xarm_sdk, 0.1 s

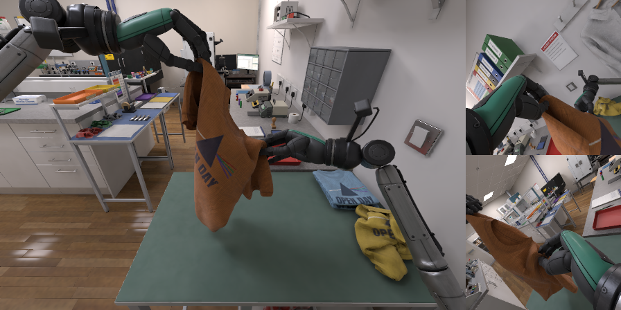R 481 -69 1226, -18 95 -24, 98 19 2, 0, tips 15 45 122, 23 57 126, 5 55 125, -12 50 122, -28 52 109. L 490 61 1406, 23 -69 -69, -11 69 -72, 0, tips 17 -46 121, 20 -60 126, 5 -57 125, -12 -53 121, -28 -55 109. Base. Head 0 30. Camera 101 0 1448, 85 0 -52, 0 -100 0
right.set_servo_cartesian([480.8, -69.0, 1225.9, 174.9, -76.3, 106.1])
right.set_gripper_position(0)
right.move_thumb(15.3, 45.0, 121.6)
right.move_index(23.4, 56.6, 125.6)
right.move_middle(4.7, 55.0, 124.7)
right.move_ring(-12.4, 50.4, 121.8)
right.move_little(-27.8, 52.2, 109.1)
left.set_servo_cartesian([490.1, 61.3, 1406.1, -133.9, 4.7, -165.9])
left.set_gripper_position(0)
left.move_thumb(17.1, -45.9, 121.4)
left.move_index(20.4, -59.8, 125.8)
left.move_middle(4.5, -57.4, 124.8)
left.move_ring(-12.1, -53.1, 121.4)
left.move_little(-28.0, -55.0, 109.3)
base.move(0.0, 0.0, 0.0)
head.move(0.0, 30.1)

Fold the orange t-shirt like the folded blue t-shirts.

right.set_servo_cartesian([492.6, -77.1, 1237.2, 167.8, -71.0, 108.0])
right.move_thumb(18.4, 64.3, 112.4)
right.move_index(19.5, 41.2, 119.1)
right.move_middle(4.9, 48.7, 121.6)
left.set_servo_cartesian([500.1, 65.6, 1402.7, -134.0, 4.2, -162.0])
left.move_thumb(18.3, -61.0, 113.9)
left.move_index(20.5, -44.8, 119.8)
left.move_middle(4.7, -52.3, 122.4)
base.move(0.1, -0.1, 0.0)
